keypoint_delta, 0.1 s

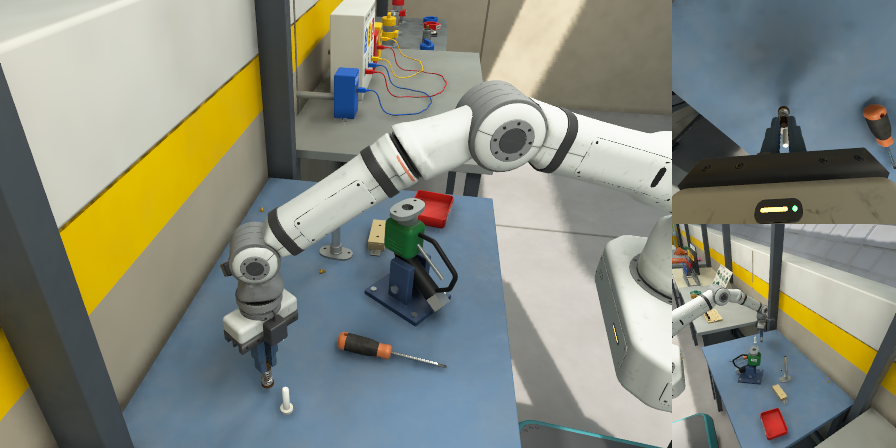R -115 666 601, 0 100 0, 71 0 70, 10. Base. Camera 744, 0 55 84, 100 0 0

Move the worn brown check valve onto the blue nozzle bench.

R500515500503501503496501497
